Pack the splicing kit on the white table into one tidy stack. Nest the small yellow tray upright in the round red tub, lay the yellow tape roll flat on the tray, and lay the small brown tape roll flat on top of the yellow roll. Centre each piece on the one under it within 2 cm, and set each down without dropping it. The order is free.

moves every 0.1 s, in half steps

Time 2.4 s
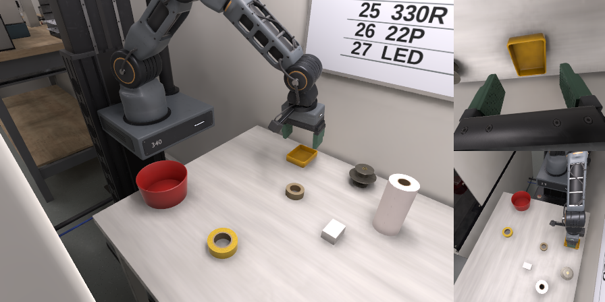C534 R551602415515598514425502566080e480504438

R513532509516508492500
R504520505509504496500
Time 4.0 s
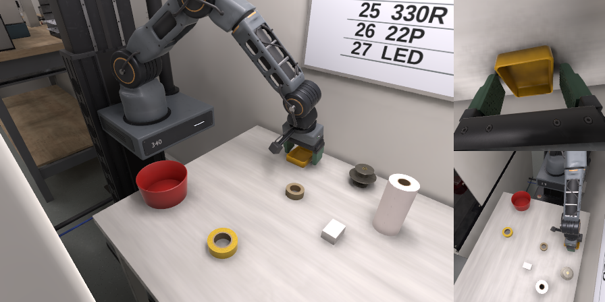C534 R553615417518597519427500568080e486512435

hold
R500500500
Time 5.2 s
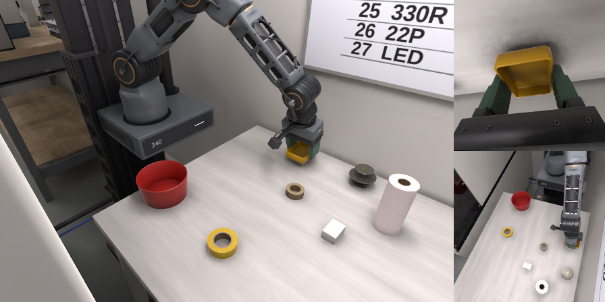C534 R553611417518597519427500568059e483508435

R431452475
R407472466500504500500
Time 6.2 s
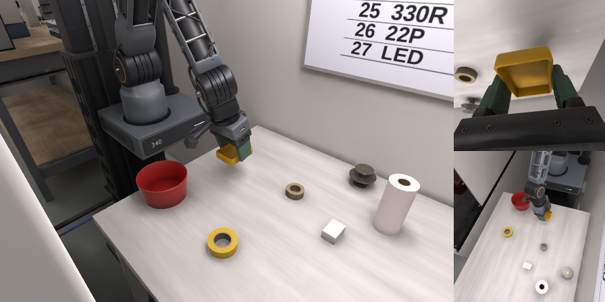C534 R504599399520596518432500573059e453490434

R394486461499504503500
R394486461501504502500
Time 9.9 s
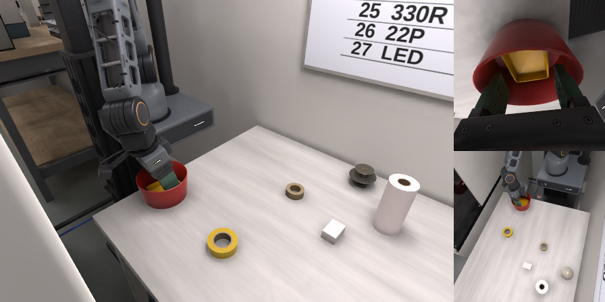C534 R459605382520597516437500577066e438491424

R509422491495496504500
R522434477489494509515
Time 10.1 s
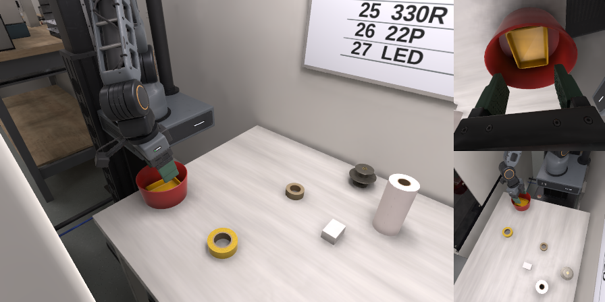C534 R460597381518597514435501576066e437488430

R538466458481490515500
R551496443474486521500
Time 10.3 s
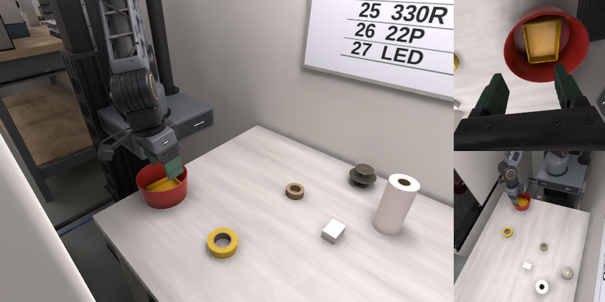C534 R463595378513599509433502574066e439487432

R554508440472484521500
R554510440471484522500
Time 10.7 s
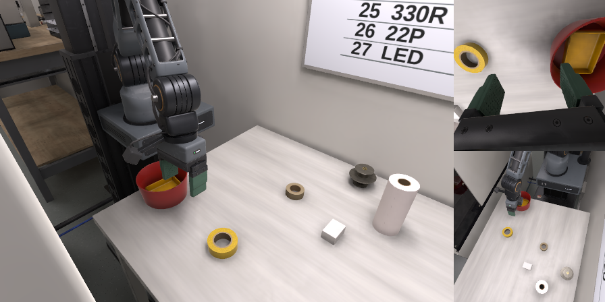C534 R476597364495599487424505565081e447491427

R554508440471484522500
R555508442470484521500
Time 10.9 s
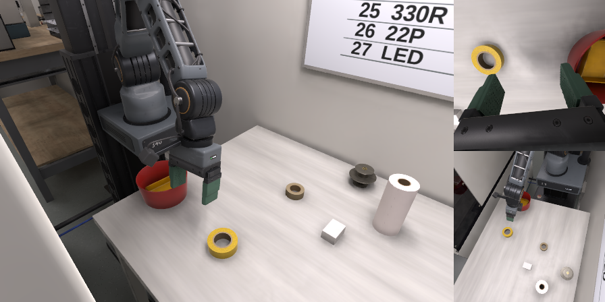C534 R482597357488596476420505560081e452494425

R554508440470484521500
R552508441471484522500
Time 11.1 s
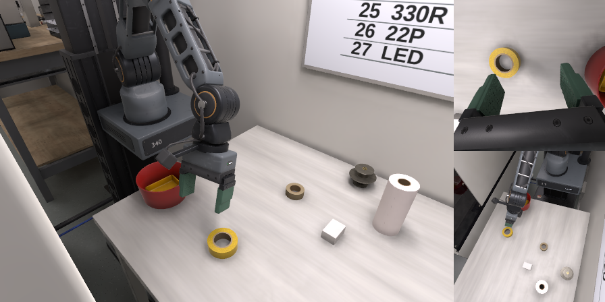C534 R488598351483592465416505555081e457497422

R547514443471484522500
R536522450472486521500
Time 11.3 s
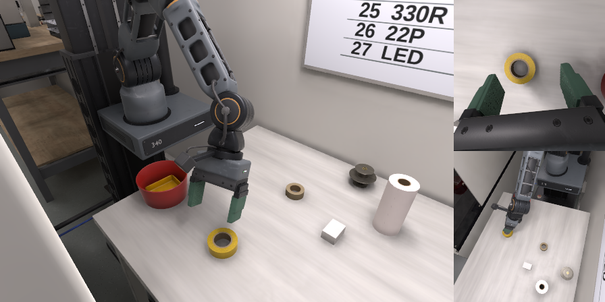C534 R493600345478586455413503549081e462501420

R522530461476488520500
R509530472481490515500
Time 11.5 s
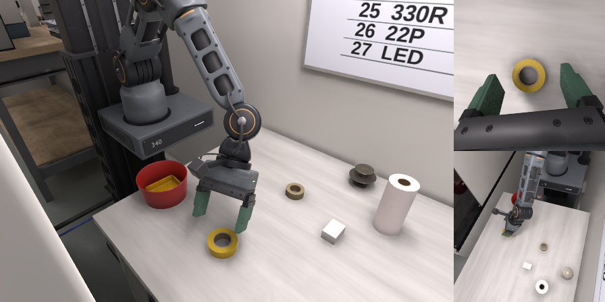C534 R495603342474581447411501546081e466506417

R503526483485492511500
R499518489492494506500
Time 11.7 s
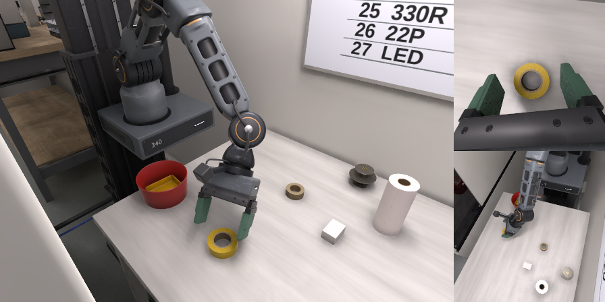C534 R495605340472577443410500543081e468508416

hold
R497500499498500501500
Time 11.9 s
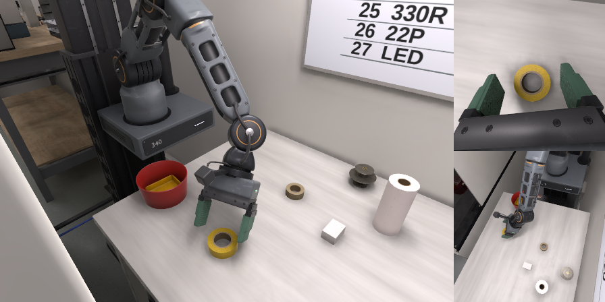C534 R495606340473577442410500543081e469509415

hold
hold
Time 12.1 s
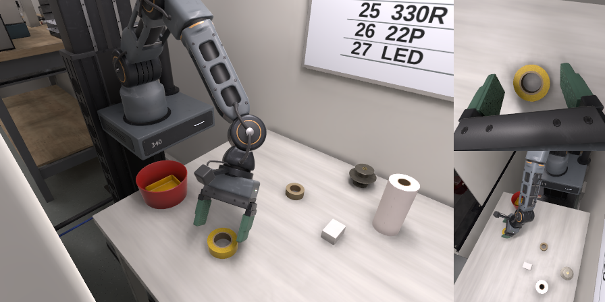C534 R495606340472576442410500543081e469509415

R500500500
R499504498
R498510492
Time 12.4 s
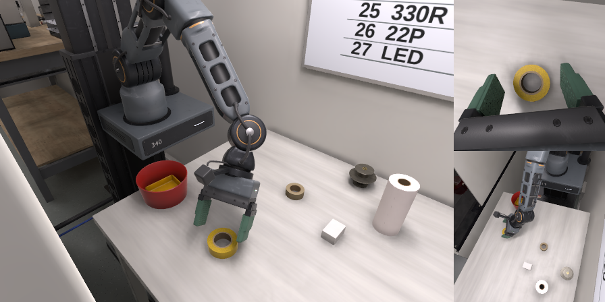C534 R495606340472576442410500543081e469509415

R496520486
R496530486
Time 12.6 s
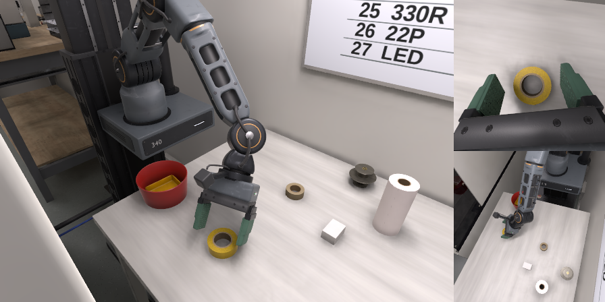C534 R494608338472576442410500543081e469511414

R497534493
R499528498
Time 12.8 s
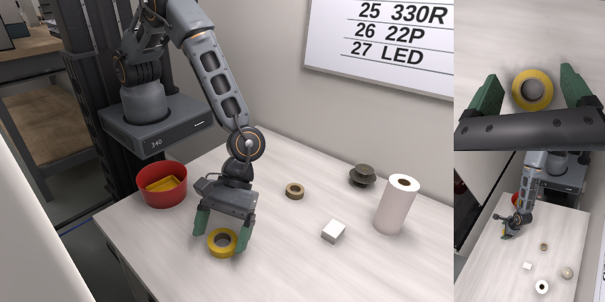C534 R494612337472577442410500543081e470513412

R500518500
hold
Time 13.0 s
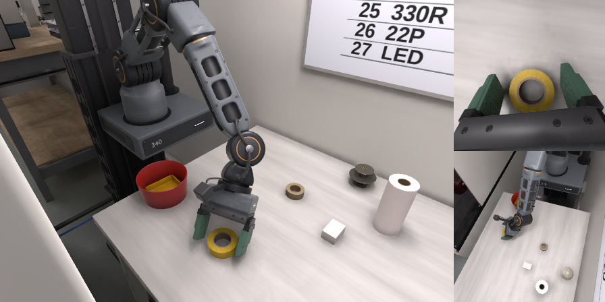C534 R494614337472576442410500543081e471514411

R500502500
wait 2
R500500500500500500476
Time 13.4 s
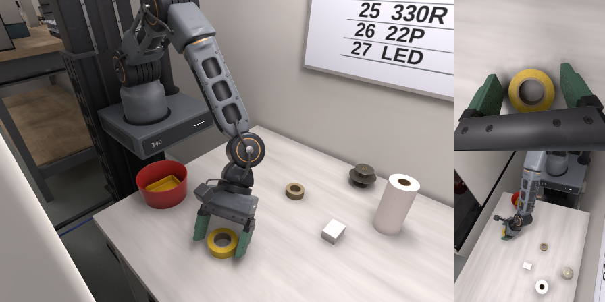C534 R494614337472576442410500543081e471514411

hold
hold
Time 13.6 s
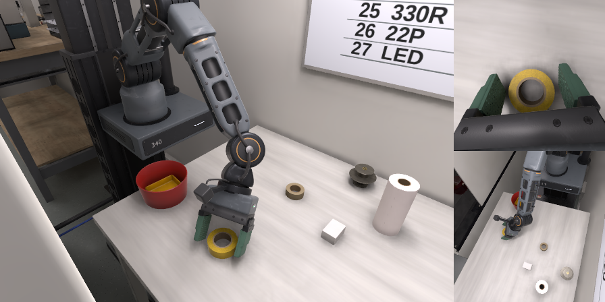C534 R494614337472576442410500543073e471514411

hold
hold
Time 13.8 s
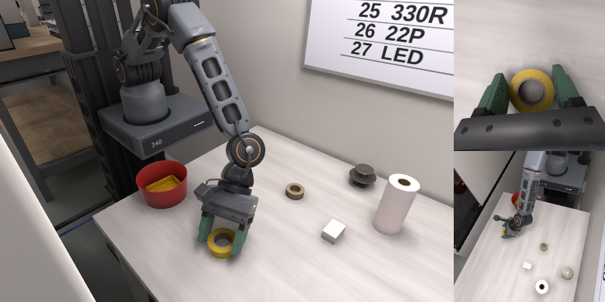C534 R494614337472576442410500543061e471514411

hold
R500492500
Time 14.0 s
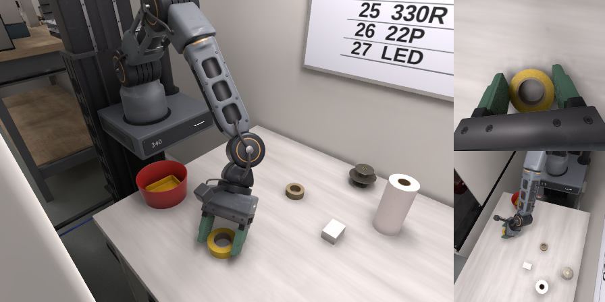C534 R494614337472577442410500543061e471514411

R500480500500500500495
R497462503
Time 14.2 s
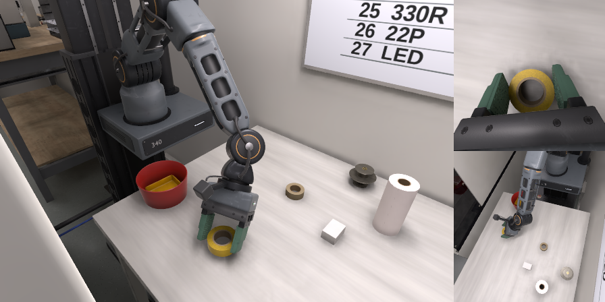C534 R494611338472576442410500543061e470513412

R493444508500502500500
R480436523500508500500
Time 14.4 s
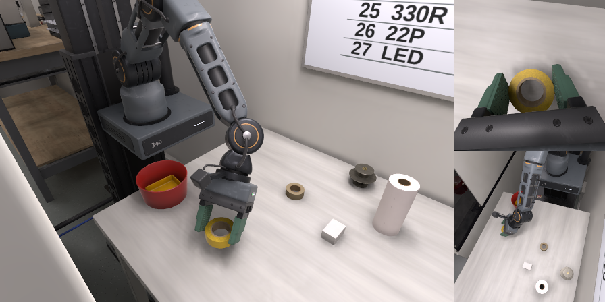C534 R493605339472576442410500544061e468510414

R460440543500514500500
R442454560500518500500
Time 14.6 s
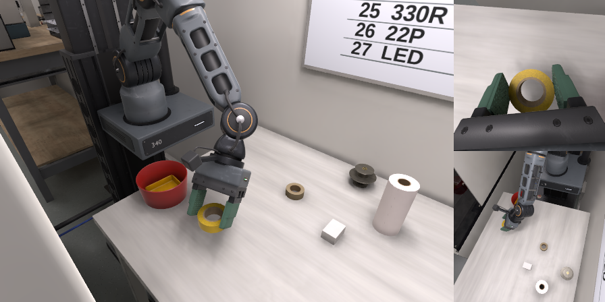C534 R488599344469576444413500549061e465504418

R432470571500522500500
R426482578501526502500
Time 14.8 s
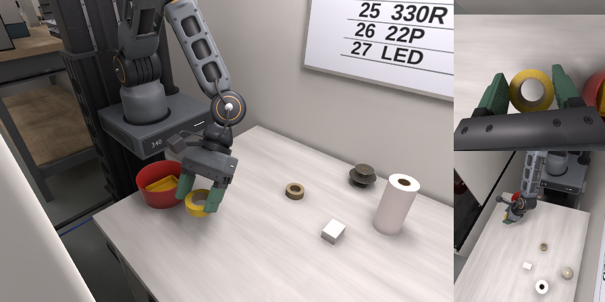C534 R481596352465576446417501556061e461499423

R425486581501526502500
R423486582501526502500
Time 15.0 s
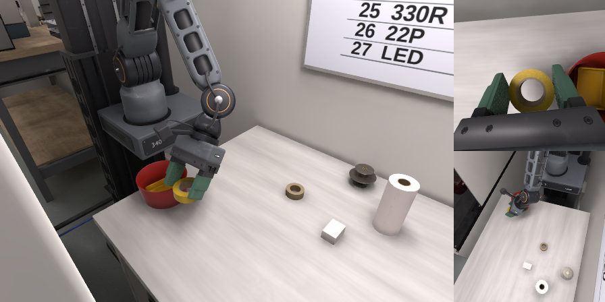C534 R473595360460576450422500563061e458495427

R421488583500526500500
R427492576500524500500
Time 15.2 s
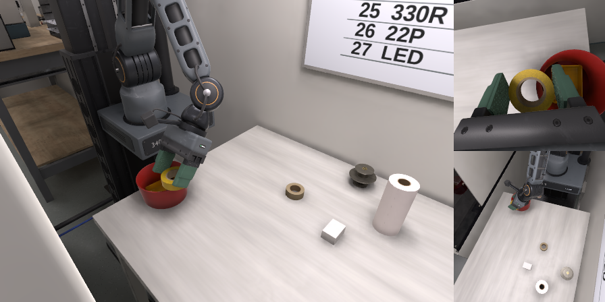C534 R465594368456576453428501569061e454491432

R436498567500522500500
R450504554503516501500
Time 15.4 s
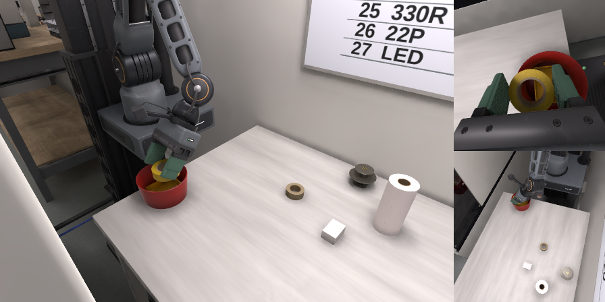C534 R459594375452576457433501574061e451488436

R467510537503512501500
R481512520
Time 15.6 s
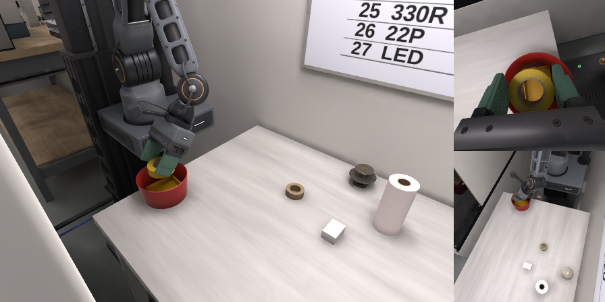C534 R456594378451577459435500576061e449487437

R491508509
hold
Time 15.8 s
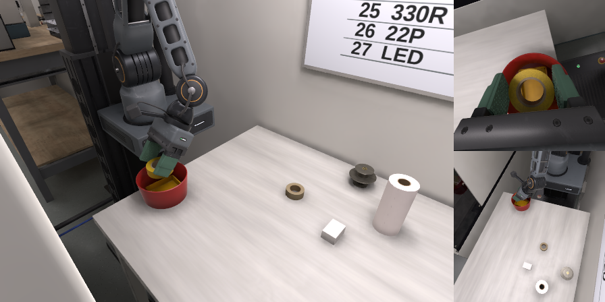C534 R455595379450577459436500577061e449488437

hold
hold
R500510500
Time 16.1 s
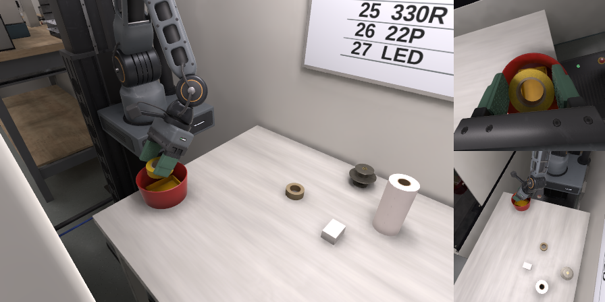C534 R455595379451577459436500577061e449488437

R500522500
R500536500
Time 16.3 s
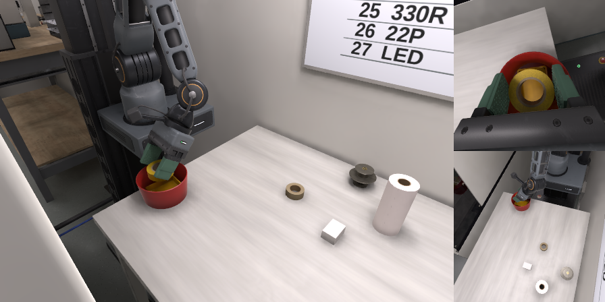C534 R455597379450577459436500577061e451488435

R500544500
R501544502
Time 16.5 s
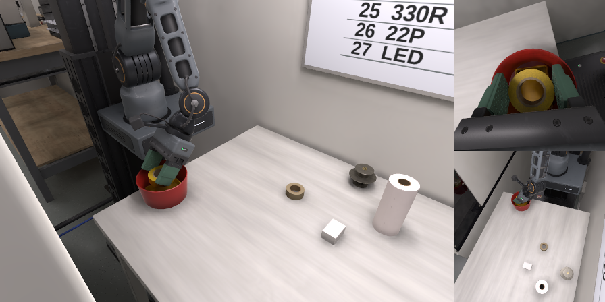C534 R455603379450577459436500577061e453490432

R501536502
R500524500
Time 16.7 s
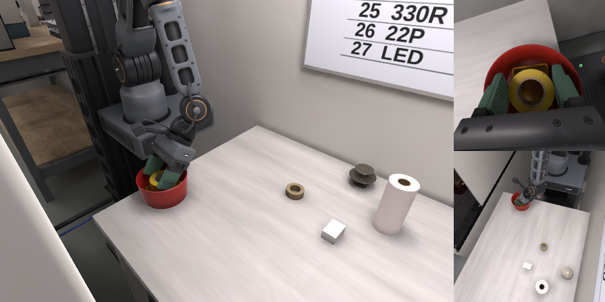C534 R455607379450577459436500577061e456492429

R500516500
R500508500
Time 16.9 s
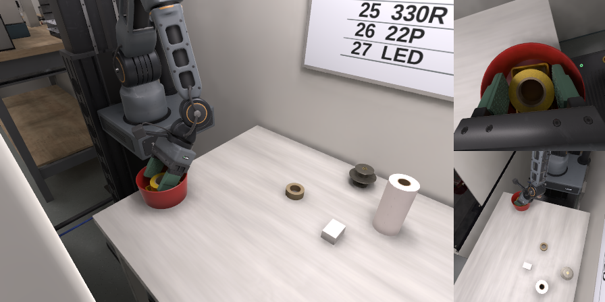C534 R455608379450577459436500577061e456493428

R500504500
hold
hold
R500502500500500500510
R500502500500500500506
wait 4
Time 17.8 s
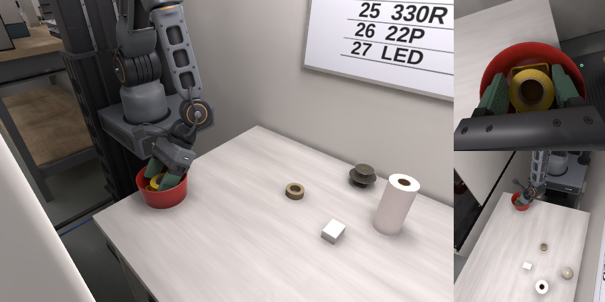C534 R455608379451577459436500577061e457494428

hold
hold
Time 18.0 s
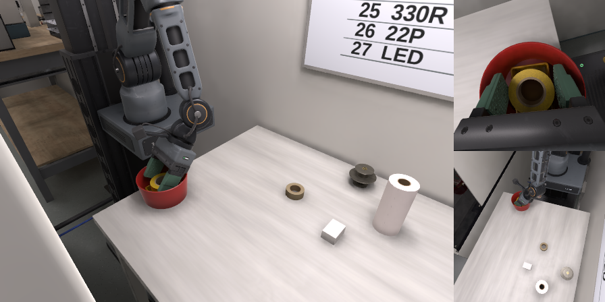C534 R455608379451577459436500577064e457494428

hold
hold
R500492500
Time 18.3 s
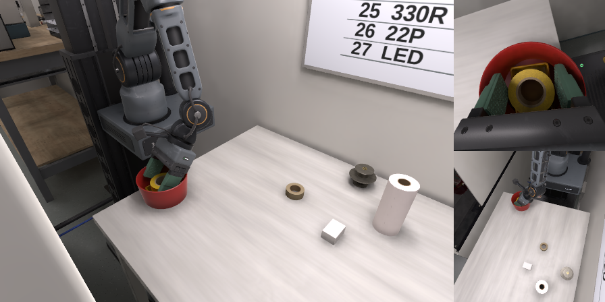C534 R455609379451577459436500577067e457494428

R500478500
R500462500
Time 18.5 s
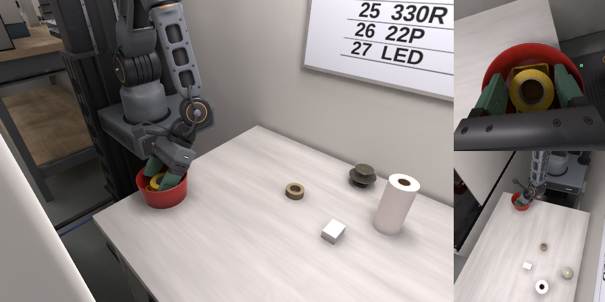C534 R455607379451577459436500577067e456493429

R500446500
R515440500498496501497
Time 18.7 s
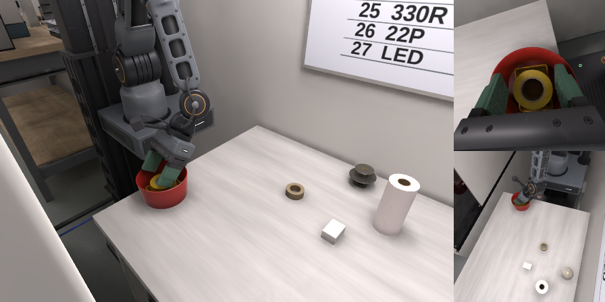C534 R455603379451577459436500577067e453490433

R545442501496488502500
R575460501495478503500
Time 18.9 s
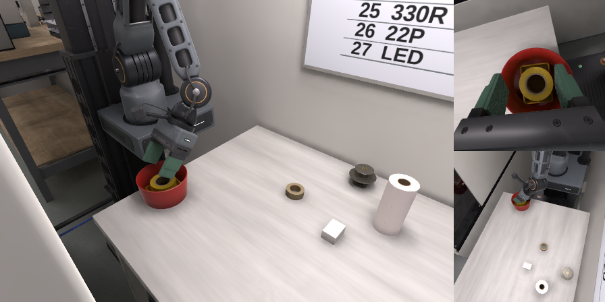C534 R459595379452576456433501574067e451488437

R598484501493470503500
R608504501491466504500
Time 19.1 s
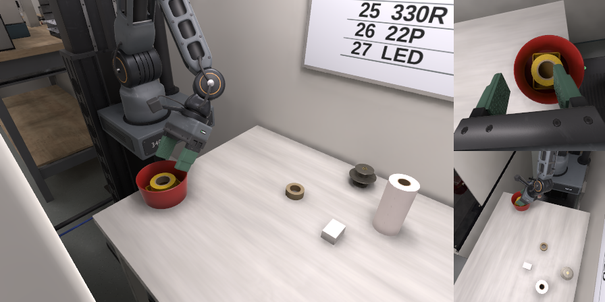C534 R469593379456574449426501567064e454488439

R611510502491466504500
R613510501490466502500
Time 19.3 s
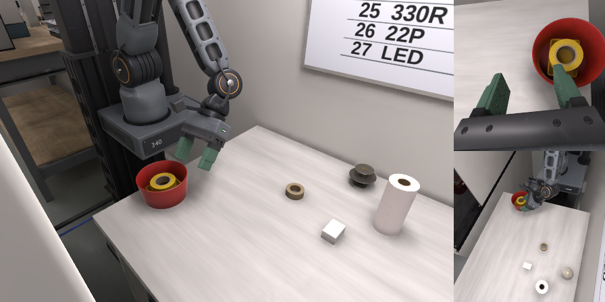C534 R481594380461572442418502557064e459490439

R613508501490466502500
R614508503493466503500
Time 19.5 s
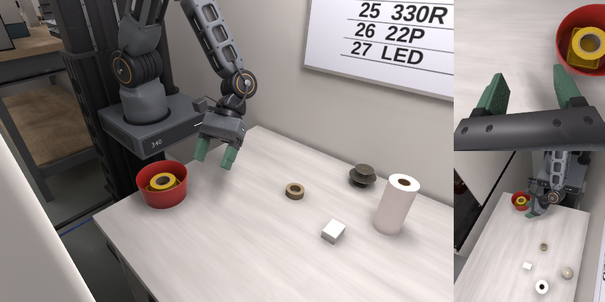C534 R492594380468569435412503547064e465493439

R614508503493466503500
R614510503490466502500
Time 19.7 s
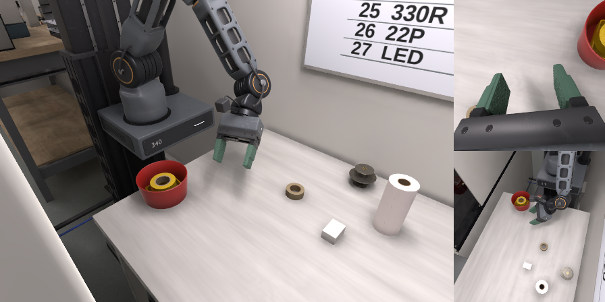C534 R501595380473568431408503539064e470495440

R614510503490466502500
R614510503491464504500
